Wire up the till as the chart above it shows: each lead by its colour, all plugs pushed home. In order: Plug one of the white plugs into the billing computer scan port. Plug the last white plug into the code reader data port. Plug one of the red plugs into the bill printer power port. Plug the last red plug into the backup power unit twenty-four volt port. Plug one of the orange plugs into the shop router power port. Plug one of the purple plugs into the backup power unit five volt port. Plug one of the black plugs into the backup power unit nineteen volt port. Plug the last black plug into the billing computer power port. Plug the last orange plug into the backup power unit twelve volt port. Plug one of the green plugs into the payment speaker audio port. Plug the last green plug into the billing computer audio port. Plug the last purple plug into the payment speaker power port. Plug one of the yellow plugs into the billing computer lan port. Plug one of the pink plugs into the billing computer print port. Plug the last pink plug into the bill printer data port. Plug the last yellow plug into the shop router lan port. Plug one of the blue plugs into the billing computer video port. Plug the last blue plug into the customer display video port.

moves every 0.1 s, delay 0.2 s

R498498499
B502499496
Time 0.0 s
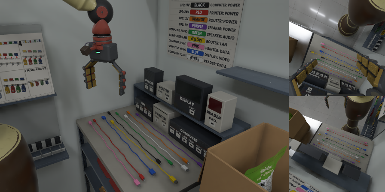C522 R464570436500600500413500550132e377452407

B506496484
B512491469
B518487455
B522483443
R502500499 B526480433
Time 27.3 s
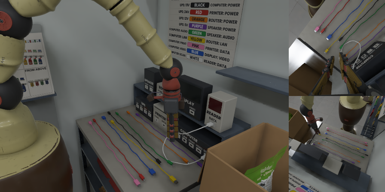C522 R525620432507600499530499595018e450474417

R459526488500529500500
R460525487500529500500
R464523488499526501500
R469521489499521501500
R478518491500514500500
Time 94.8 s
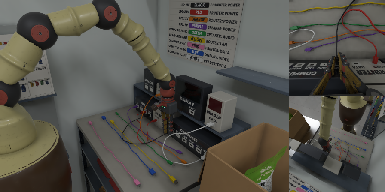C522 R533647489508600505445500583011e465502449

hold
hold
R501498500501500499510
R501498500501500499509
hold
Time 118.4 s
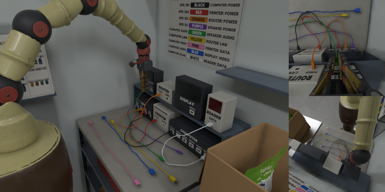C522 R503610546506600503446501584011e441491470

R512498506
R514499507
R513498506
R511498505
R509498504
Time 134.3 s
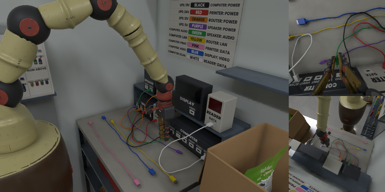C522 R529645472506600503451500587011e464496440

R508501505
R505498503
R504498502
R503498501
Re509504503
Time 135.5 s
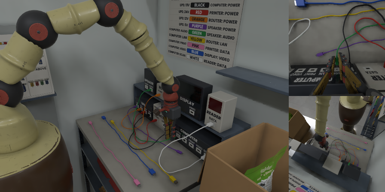C522 R534647476506600504446500584011e467499442

hold
R501497499
R503497500
R504497500
R503498501
R504498502
R504498502
R507498504
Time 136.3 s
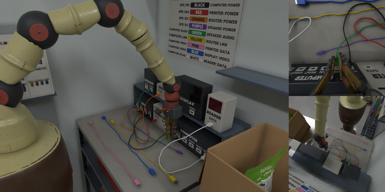C522 R536646477506600504446500584011e468500443

R510498505
R512498507
R513498507
R513498507
R509498504
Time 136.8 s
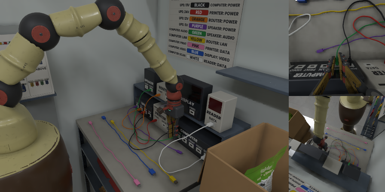C522 R538646479505600503446500584011e470503444

R504498501
R500498499
R499498498
R500498499
hold
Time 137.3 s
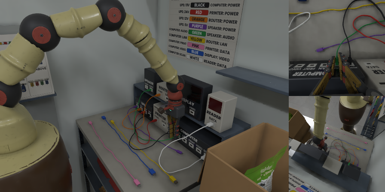C522 R539646479506600503445500584011e469502443

hold
R500498499501500499510
R500498499501500500509
hold
hold
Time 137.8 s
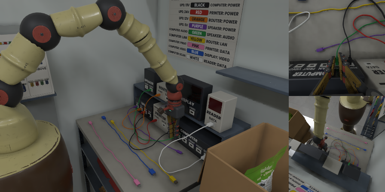C522 R539646479505600504445500584011e469502443

hold
hold
hold
R499498499
hold
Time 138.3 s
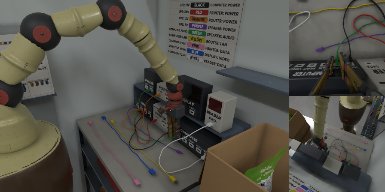C522 R539646479506600504445500584020e469502443

hold
R495489496
R490479492500501499500
R485476488500506499500
R481481485500511500500
R485489486500518501500
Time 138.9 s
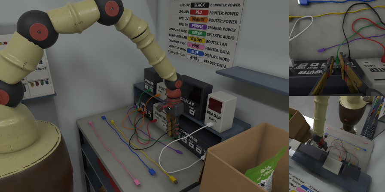C522 R536641477507600504447500585020e466498442

R491495488500524501500
R495500488499528501500
R497500488499528500500
R500498488500528500500
R502497488500528500500
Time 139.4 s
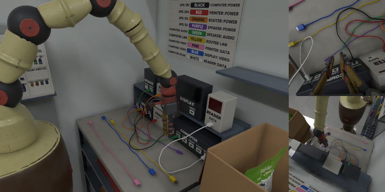C522 R531638469507600501489500599020e462491438

R505498488500528500500
R506499490500528500500
R508499491500528500500
R509499493500527500500
R511502496500525500500
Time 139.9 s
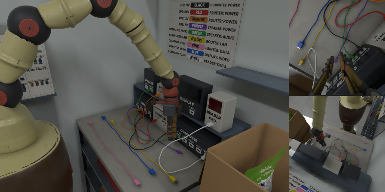C522 R534638464506600497540500592020e464492437

R512505498499522500500
R511509499499515500500
R510510499500508499500
R506508498
R502504498
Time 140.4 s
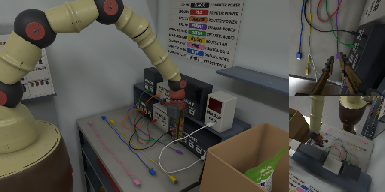C522 R540642463505600495568501574020e468498437

R500500499
hold
hold
hold
R500507499
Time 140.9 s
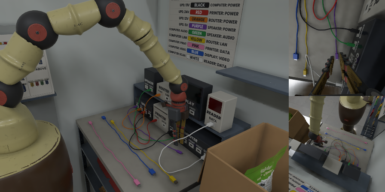C522 R541643463505600495568500573020e469499437

R500515498500499500500
R499519498
R499518499
R498515499
R498511499
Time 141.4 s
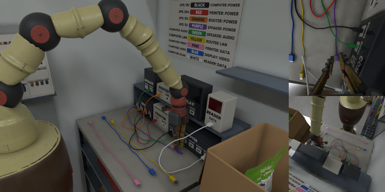C522 R541651462505600495567500574020e472504438

R499506499501499500500
R499504499
R499502499500500500500
hold
hold
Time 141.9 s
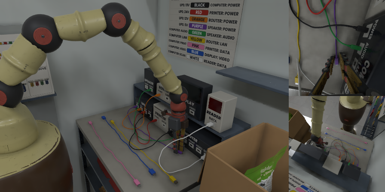C522 R541655462505600496567500575020e473507438

R498501499500500500480
hold
hold
hold
hold
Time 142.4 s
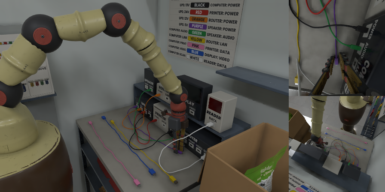C522 R541655462505600496567500575020e473507438

hold
hold
hold
hold
hold
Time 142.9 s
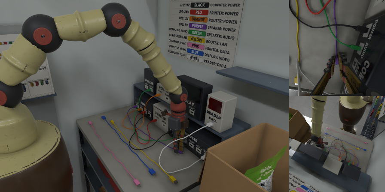C522 R541655463505600496567500575012e473507438

R494491498
R488482496499498500500
R472478494500495500500
R454481491500492500500
R442485488500490500500
R439487487499489501500
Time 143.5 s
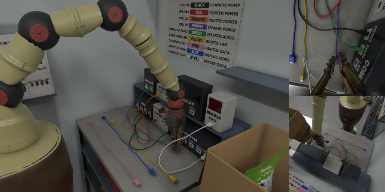C522 R533649461506600496563500578012e466497437

R437490487499489502500
R437491489500489502500
R437491493500489501500
R437490499500489501500
R437490506499489501500
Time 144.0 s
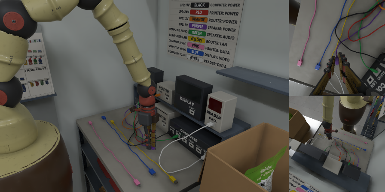C522 R501644455507600497546500589012e449482434

R438489513499489501500
R441489521500488501500
R444488529501488502500
R448488536500489502500
R453487541500489502500
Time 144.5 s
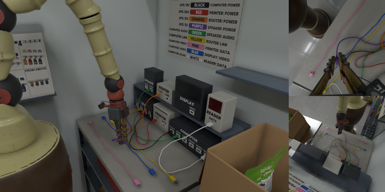C522 R468639461508600497526500596012e429473438

R458487546501489501500
R461486549501489501500
R466485552501489502500
R470484555501488502500
R477484558501488502500
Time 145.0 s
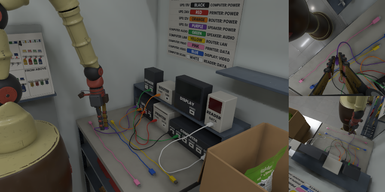C522 R447633482508600498508501600012e415470445

R484483560501489501500
R496481560501489501500
R508480558501489501500
R524480553501489501500
R537480546501488501500
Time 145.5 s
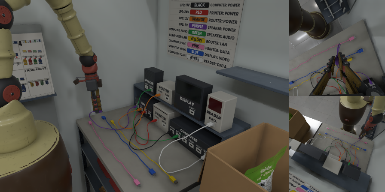C522 R437625512508600499487502599012e408471456

R547481539501488500500
R551483534501489499500
R553484531501489499500
R553486529501489499500
R551488527501490499500
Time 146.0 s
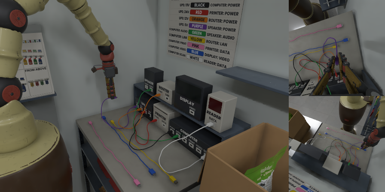C522 R459615538506600501465501594012e420478466

R548491524501490499500
R541493519501492499500
R534495515501494499500
R528495512501496499500
R523495510500497499500
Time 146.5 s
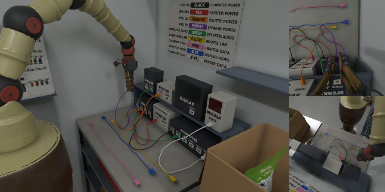C522 R485611552505600502449501586012e432489473

R516497506
R509498504
R505498502
R504497502
R504497501
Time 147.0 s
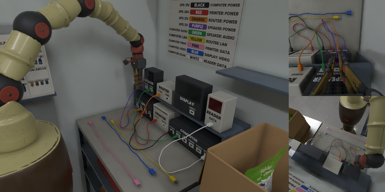C522 R494610556506600502446501584012e437494476

R502498500501500500500
hold
hold
hold
hold
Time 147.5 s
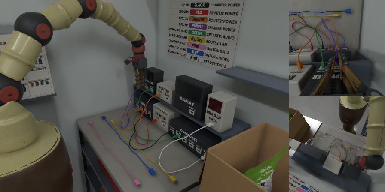C522 R495610557506600503446501584012e437494476

R500498498
R500498497
hold
hold
hold
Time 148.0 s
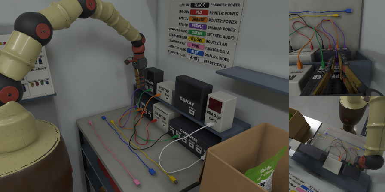C522 R495610557506600503446501584012e437494476

R501498499500499500500
R503498499500498500500
R504498499
R504498500
R504498501
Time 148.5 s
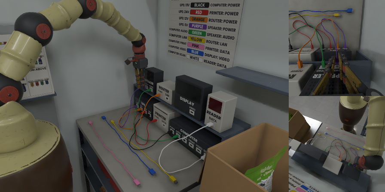C522 R496610557506600503445501583012e438495476

R504498501
R506498502
R508498504
R510498505
R512498505
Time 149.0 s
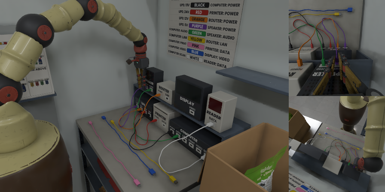C522 R498610558505600502445501583012e440498478

R509498504
R508497503
R503498500
R499498497
R498497497
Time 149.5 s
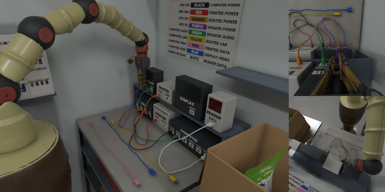C522 R499610559504600502445501583012e441499479

R499497497
R500497498
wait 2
R500497498500500499510
R500497498500500499509
hold
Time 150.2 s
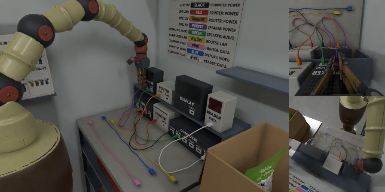C522 R499610559506600503445501583012e439497478

hold
hold
hold
hold
hold
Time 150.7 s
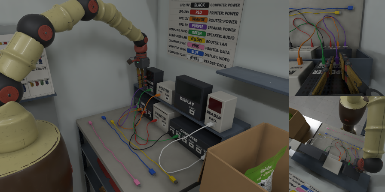C522 R499609559506600503445501583021e439497477

hold
R495489494
R491482487500501500500
R487482472501504500500
R485490457500508500500
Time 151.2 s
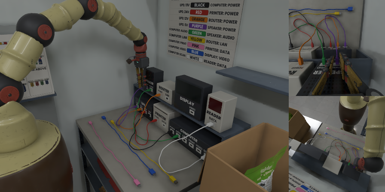C522 R497606557507600503445501584021e437493475

R490498445500513500500
R496503440500517501500
R504506437500519501500
R511506438499520501500
R516506438499520501500
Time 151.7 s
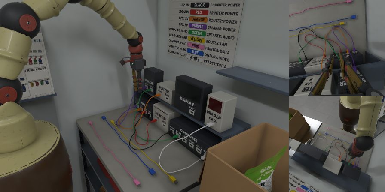C522 R494606529507600503467500595021e433479459

R518505439499520500500
R519505438499519500500
R519504439499519500500
R521505439499520500500
R522505440499520500500
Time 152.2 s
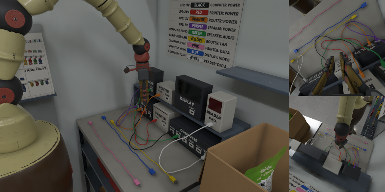C522 R503610497507600500503500600021e437474445

R523505440499520499500
R522505440499520499500
R521506440499520500500
R521505440499519500500
R521505439499519499500
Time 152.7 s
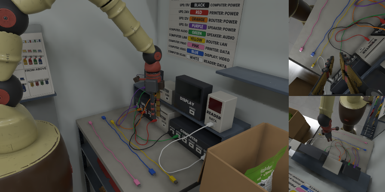C522 R515614466506600497539500592021e443473432

R520507439499520499500
R518512441499520499500
R515520445499519499500
R510531454499519500500
R506539463499518500500
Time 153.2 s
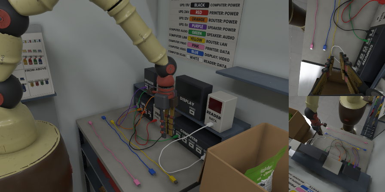C522 R525620435505600495569500573021e451476419

R504539473499514499500
R502534480499510499500
R501527486499506499500
R501521490500504499500
R501512495
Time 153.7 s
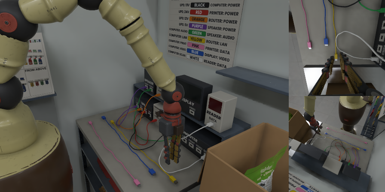C522 R528639421503600494584501554021e462487414

R500506498
hold
hold
hold
hold
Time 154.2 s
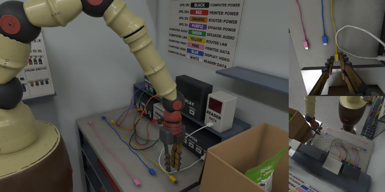C522 R528643419503600494585500553021e464490414

hold
R498499501
hold
R498498501
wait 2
R498506500
R498514500499499499500
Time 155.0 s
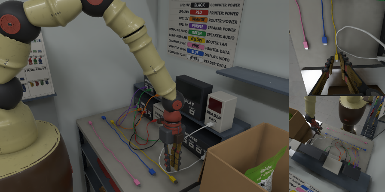C522 R528643419503600494585500553021e464490414

R498519499
R500517499
R499514499
R498511500
R498507501
